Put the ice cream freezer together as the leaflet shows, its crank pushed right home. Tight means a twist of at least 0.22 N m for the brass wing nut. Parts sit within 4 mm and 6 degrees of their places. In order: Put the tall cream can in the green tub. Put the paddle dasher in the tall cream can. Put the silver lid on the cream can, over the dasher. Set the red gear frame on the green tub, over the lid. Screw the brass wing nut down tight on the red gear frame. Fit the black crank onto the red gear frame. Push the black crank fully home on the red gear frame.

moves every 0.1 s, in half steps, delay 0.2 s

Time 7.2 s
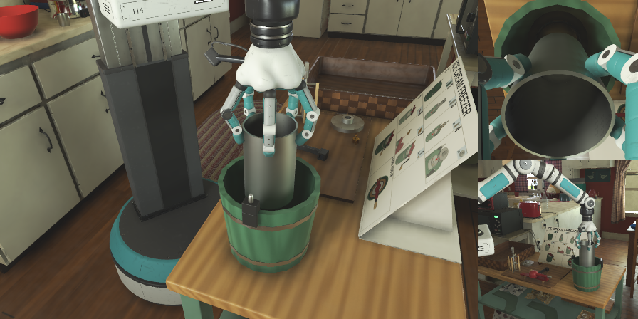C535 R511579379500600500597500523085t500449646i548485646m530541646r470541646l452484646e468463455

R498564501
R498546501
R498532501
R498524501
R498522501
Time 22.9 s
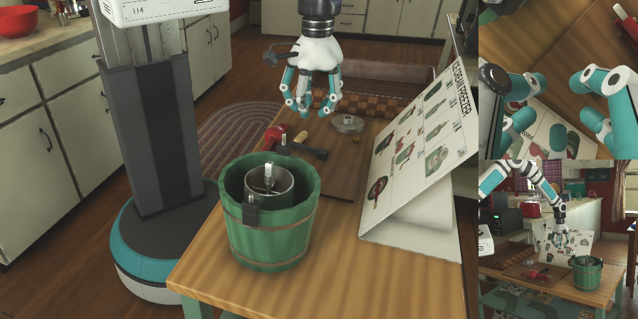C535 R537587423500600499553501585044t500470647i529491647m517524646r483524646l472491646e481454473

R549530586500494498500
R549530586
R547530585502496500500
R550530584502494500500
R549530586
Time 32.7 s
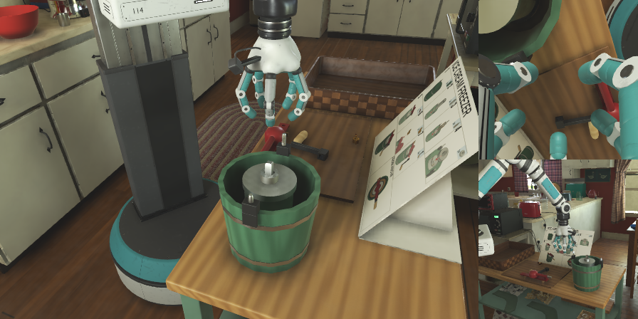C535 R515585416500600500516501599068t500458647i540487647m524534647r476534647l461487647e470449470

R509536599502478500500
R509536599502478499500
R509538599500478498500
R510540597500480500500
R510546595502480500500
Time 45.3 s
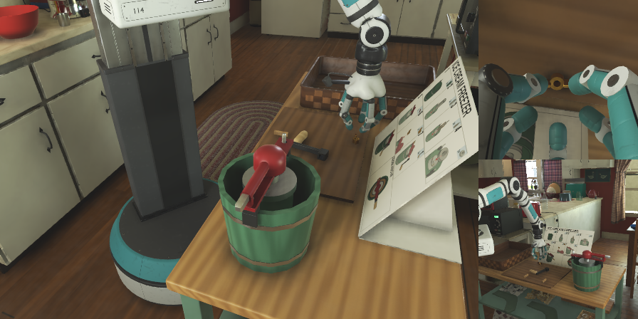C535 R580625470500600500591500541042t500471647i528491647m517523647r483523647l473491647e513488492

R502524499
R505550497t500502500i498501500m499498500r502498500l502501500
R500556498t500505500i495502500m497496500r503496500l505502500
R498542500500502500500r504496500
R498522501t500505500i495502500m497496500r504495500l505501500
Rt500505500i495501500m497495500r503495500l505501500
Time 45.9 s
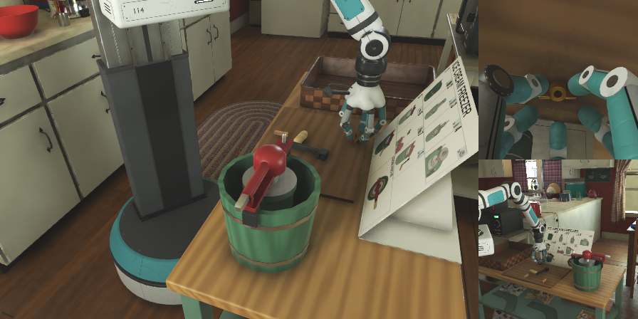C535 R581634469500600500591500541038t500473647i526492647m516522647r484522647l474492647e515496491

Rt500505500i495501500m497496500r503495500l505501500
Rt500505500i494501500m496495500r503495500l505502500
Rt500505500i494502500m496495500r504495500l505502500
Rt500505500i494502500m496495500r504495500l506502500
Rt500500499i499501499m496494499r504495499l506502499
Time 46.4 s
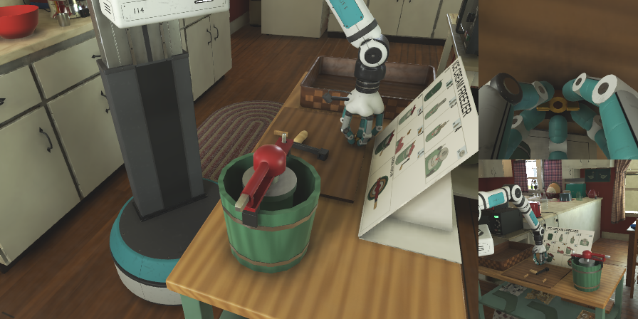C535 R581637469500600500591500540023t500480647i519494647m512516647r489515647l481494647e515499491

Rt500499499m496494499r504495499l507501499
Rm496493499l507501499
Ri499500499m497493499r501499499l506501499
Rt500502499i496501498m498496497r502497498l504501498
Rt500507497i490504495m494492493r506492494l509503494
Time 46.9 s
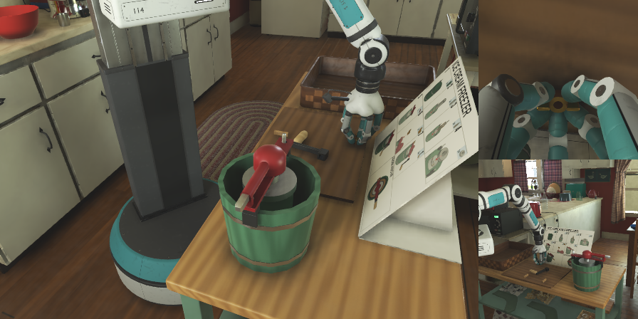C535 R581637469500600500591500540014t500481647i518494647m507511648r493509647l487496648e515498491

Rt500511495i484506491m491488490r509488491l514505490
Rt500512494i483506490m490486489r510487490l516505489
R496486499500498500500i484505491l515505490
R496466499500496500500t500510495
R486448488498490500500i483503491m490487490l514506491
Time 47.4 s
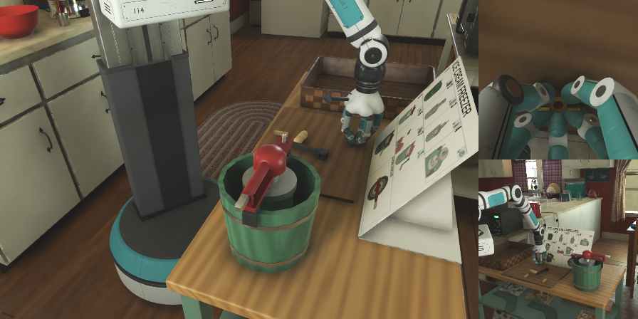C535 R581637469500600500591500540011t500482646i517495647m507510647r494508646l489496646e515498491

R469438468500478500500
R452436450500468500500
R442442441500462500500
R439446438500460500500
R437448436500458500500
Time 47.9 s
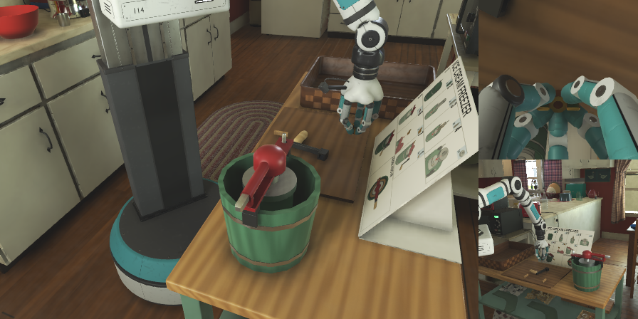C535 R575624462500600500584500555010t500482646i517495647m507510647r494508646l489496646e511485487

R438448434500454500500
R438448434500452502500
R437448436500452502500
R437450436500452500500t500511494m489488491
R437450436500452500500
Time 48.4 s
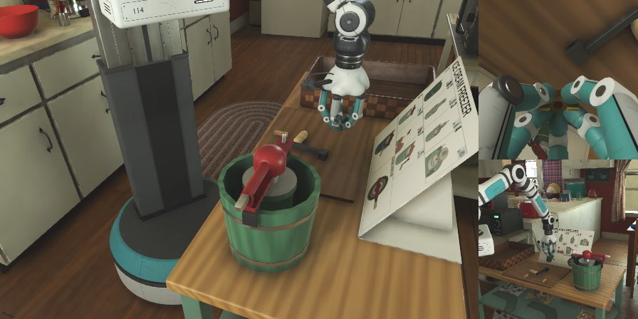C535 R558610444500600500554500584010t500482646i517495647m507510647r494508646l489496646e499471478

R438448434500452502500
R438448434498452501500
R437450436498452500500
R437448436500454500500
R437448436500456502500
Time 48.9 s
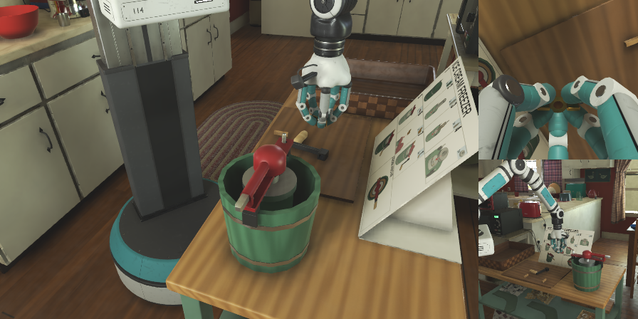C535 R542596425500600500511500599010t500482646i517495647m507510647r494508646l489496646e487460472

R438450434500460502500i483502491l513506492
R438454434500462500500
R446472444500470500500
R462500462500480500500
R480516481500488500500
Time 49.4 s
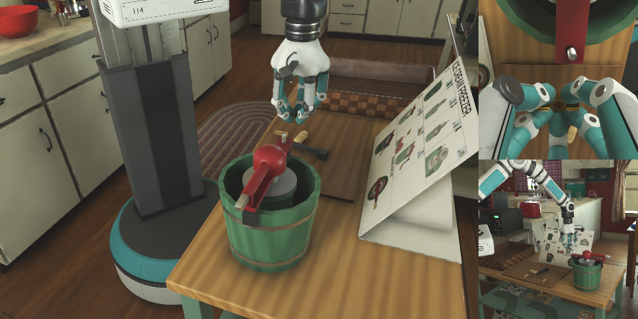C535 R525582407500600500470500596010t500482646i517494647m507510647r494508646l488496647e475454467

hold
hold
hold
R496498501
hold
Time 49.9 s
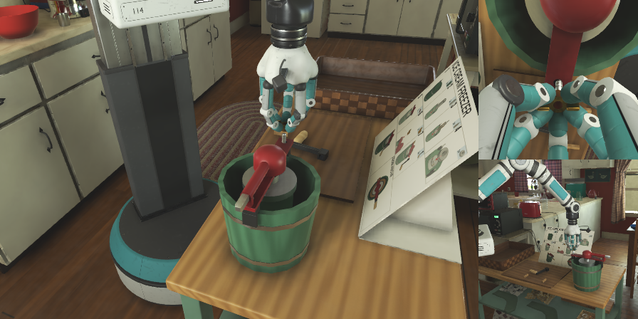C535 R520584401500600500461500592010t500482646i517494647m507510647r494508646l488496647e473456464

hold
R496498501
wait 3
R498504501
R500510502498500501500
R500512502t501511494i483503491m488489490r509487490l513507491
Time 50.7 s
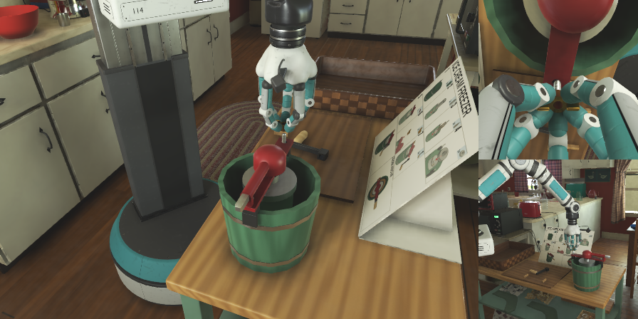C535 R520584401500600500461500592010t500482646i517494647m507510647r494508646l488496647e472456464

R500512502
R498514500
R496512499
R496512501
R498512501
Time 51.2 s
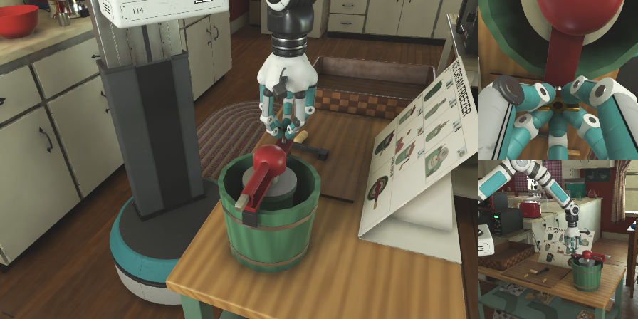C535 R520588401499600499461500592010t500482646i517494647m506510647r494508646l488496647e474458463

hold
hold
hold
R498500500500542498500m490489491r510487490l513506492
R500500500500586498500
R500500498500602500500
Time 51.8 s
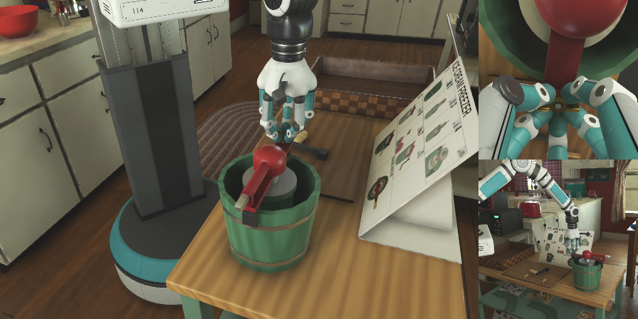C535 R520590401499600499461501592010t500482646i517495647m506510647r494508646l488497646e474459462

R500500498500604500500
R499500498500604498500i485505491r508485490l514502492
R499500498500602498500m491486490r508487491
R499500498500602500500
R496500499500604500500
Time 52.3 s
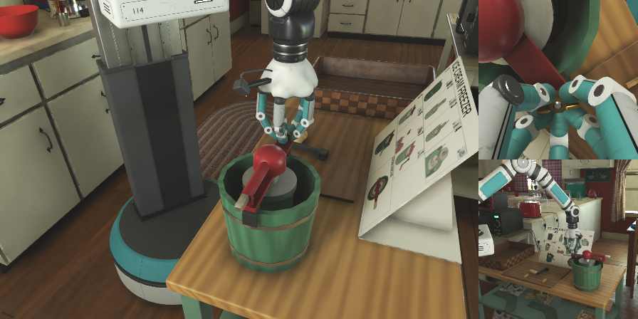C535 R521590400500600500548500588010t500482646i516493646m506510647r495508646l488498646e475459462

R496500499500604500500t501511494i485506492l514501493
R494500499500604500500
R494500499500602500500
R494500501500602498500
R494500501500604498500
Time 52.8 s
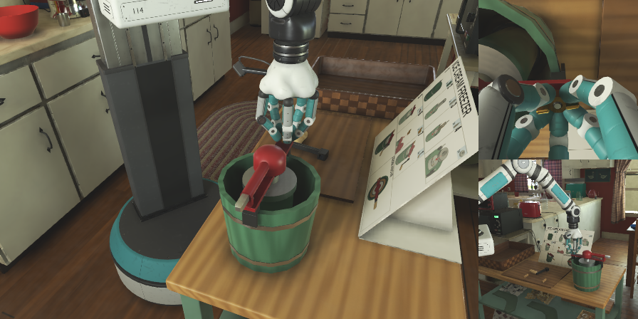C535 R521590399500600500600501509010t500482646i516493647m507510647r495508646l488498647e475460461

R493500502500604500500t501511494i485507491l514500492
R493500502500602500500
R493500504500602500500
R493498504500604500500
R495498505500604498500
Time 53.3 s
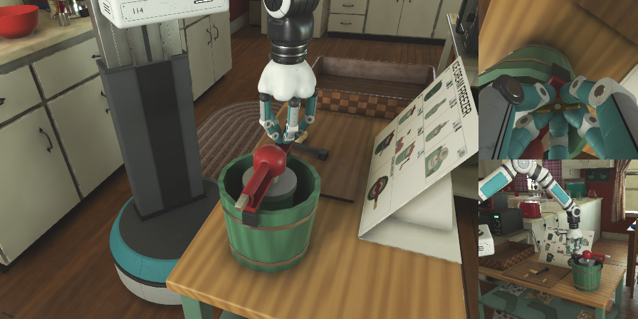C535 R520590399500600499564500423010t500482646i516494647m507510647r495508646l488498647e474460461

R495498505500602498500t501511494m489486489r509487490l514499492
R497498505500602500500i486508491
R496498507500602500500
R496498507500602498500
R499498506500604498500
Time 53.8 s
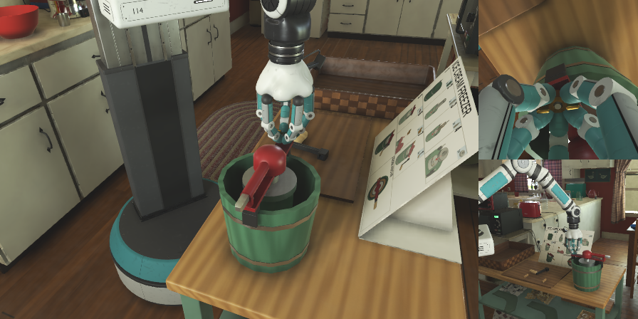C535 R519590399500600500472500404010t500482646i516494646m506510647r495508646l488498646e474459461

R499498506500604500500
R501498506500602500500i486506492m490485489r509487491l514499493
R501498504498602500500
R501498504498602500500
R501498504500602498500t500506497i492504496m494491494r505493495l508499496
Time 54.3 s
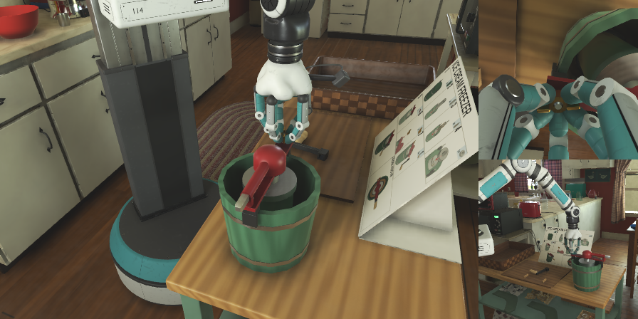C535 R519590400500600500405500470010t500482646i517495646m506510647r495508646l488497646e474459462

R501498502500602498500t500501500i499501500m499499500r500499500l501500500
R501498502500592500500t500499500i501500500m500501500r500501500l499500500
R502498500500554500500r500501500
R500498500500518500500t500499499m500501499r499500499l499499499
Ri501500499r499500499
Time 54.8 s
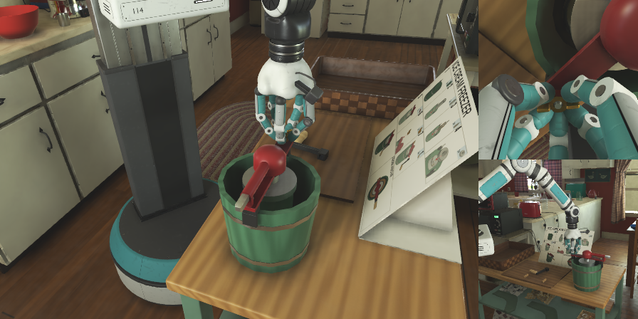C535 R519590401500600500420500560013t500481647i518494647m508511648r494509647l487498647e474459462

R498498501t500496499i504499499m502503499r497503499l496497499
Rt500492500i508498499m506508499r493509500l488493500
Rt500489501i511497500m509511500r490513501l483491500
Rt500491501i508498500m508510500r491512501l482490500
Rt500496500i504499500l489495500
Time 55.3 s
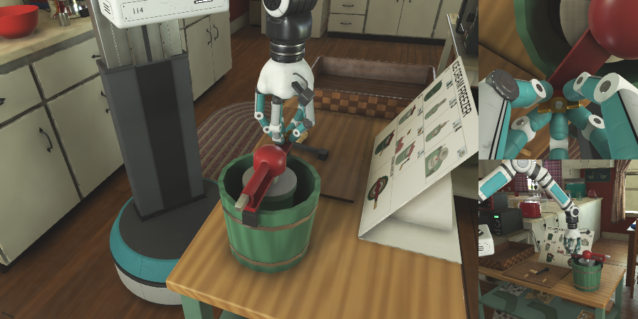C535 R520590401499600500425500566021t500477645i522493646m510514646r492513646l483497646e474459462

R496498499500490500500i501500500l498500500
R497498497500454500500t500501500l503502501
R497498495500416500500
R499498496500400500500
R498498500500400500500
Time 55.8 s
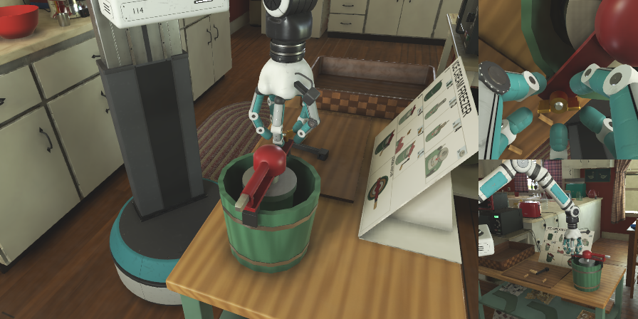C535 R520590401499600500415500553044t500469646i529491646m517524646r483524647l469490646e474459462

R498498501500400500500
R496498501500398500500
R496498501500398500500
R498498501500400500500
R498498500500400500500
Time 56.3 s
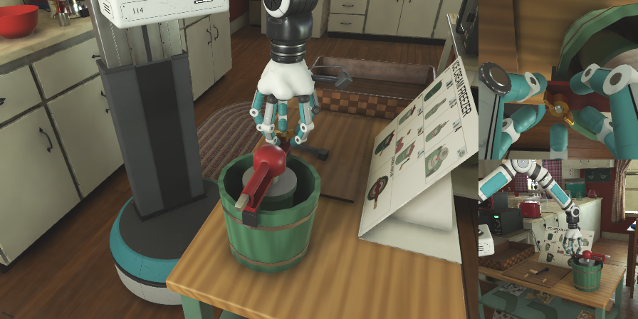C535 R520590400499600499408499461044t500470646i529491646m518524646r483525647l471490647e474459462

R498498500500398500500
R498498501502398500500
R498498501502398500500
R498498500500400500500
R498498501500400500500
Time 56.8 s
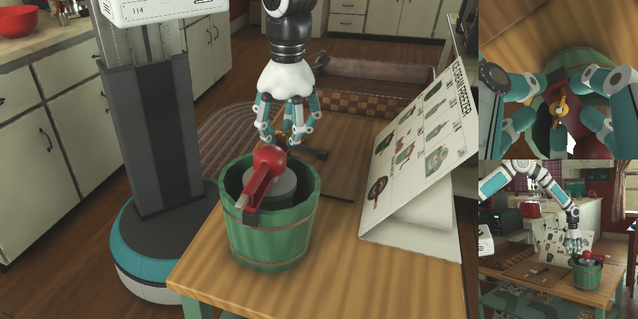C535 R520590400500600500480500402044t500470646i529491646m518524646r483525647l471490647e474459462

R498498501500398500500
R498498501500398500500
R496498501500400500500
R496498501500400500500
R498498500500398500500
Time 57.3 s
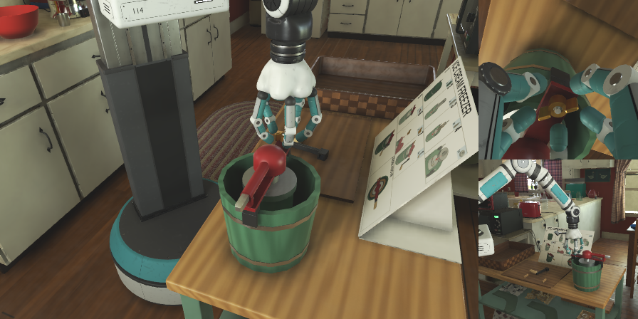C535 R520590400500600500570500429044t500470646i529491646m518524646r483525647l471490647e474459461

R498498500500398500500
R498498501500398500500
R498498501500400500500
R498496501500400500500
R498498501500398500500
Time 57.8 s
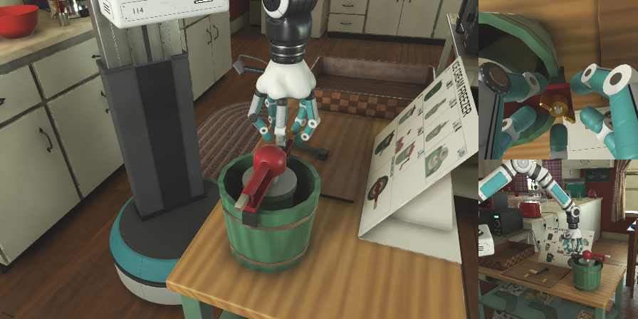C535 R520590400500600500598500518044t500470646i529491646m518524646r483525647l471490647e474459461

R498498501500398500500
R498498501500398500500
R498498501498400500500
R496498501498400500500t500503500i498500500m498497500r502497500l503501500
R496498501500398500500t500504500i496501500m497496500r503495500l505502500
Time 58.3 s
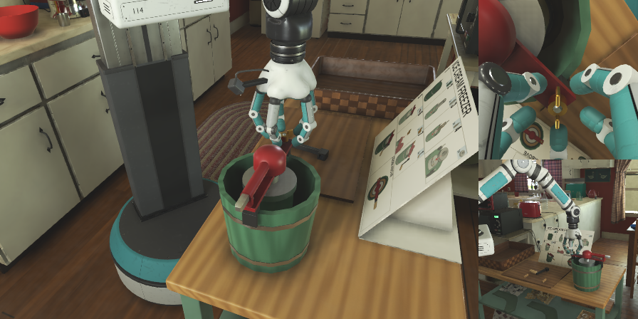C535 R520590400500600500541500591044t500470646i529491646m518524646r483525647l471490647e474459461

R498498500500412500500t500504500
R499498498500450500500t500504500i496501500m497496500r503495500l505502500
Rt500504500i496501500m497496500r503495500l505502500
R499498498t500504500i496501500m497496500r503495500l505502500
Rt500504500i496501500m497496500r503495500l505502500
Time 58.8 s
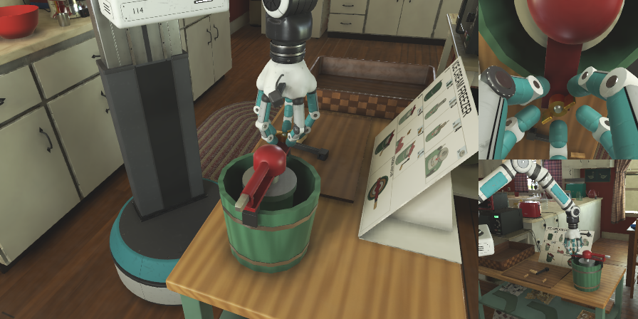C535 R520590400500600500463500593034t500474646i525492646m515520647r486520647l476492647e474459461

R498498500t500504500i496501500m497496500r504495499l506502499
R498498500t500504500i496501500m497496500r504495499l506502499
R498498500t500504500i496502500m497496500r502497500l506502500
R496498499500512500500t500504501i495502500m500499500r500500499l505502500
R494498499500552500500t500504500i495502500r500500499l505502500
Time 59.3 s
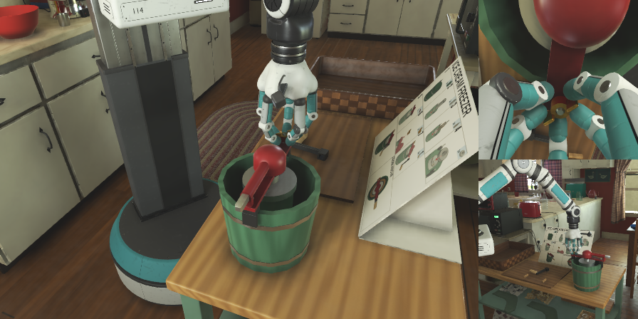C535 R520590399500600500463500593021t500480646i520493647m511515647r490514647l483494647e474460461

R494498499500586500500t500505500i494503500l506503499
R494498501500600500500t500506500i494504499l502501499
R493498502498602500500t500505500i493504499
R493500502498602500500t500505500i493504499
R495498505500602498500t500501499i493504498
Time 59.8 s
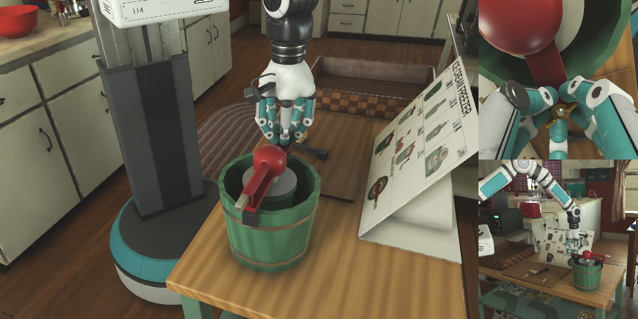C535 R520590399500600500517500598018t500487647i515493648m511515647r489516647l487496648e474460461

R495498505500602498500t500500499i492505499
R497500505500602500500i490505500
R497498505500602500500t500505498i491505496m496495497r504494497l507501497
R497498505500600500500t500510496i487506490m493490494r507490494l512503494
R499500504500600498500t500513493i482508484m490486490r511485490l517505489
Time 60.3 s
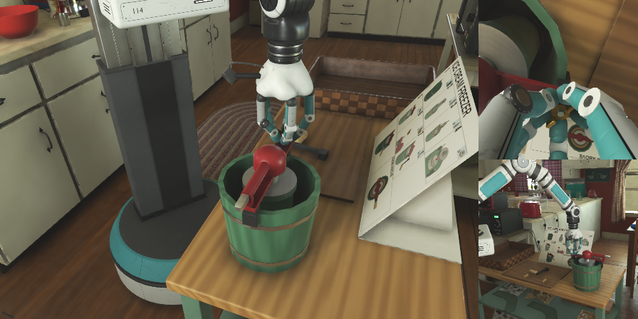C535 R519590400500600499591500541018t500488647i511494651m511515647r489516647l486496647e474459461

R499498504500602498500
R499496504500602500500l515505490
R501496504500602500500r509486491l514504491
R501496502498602500500m489487491
R501496502499602498500
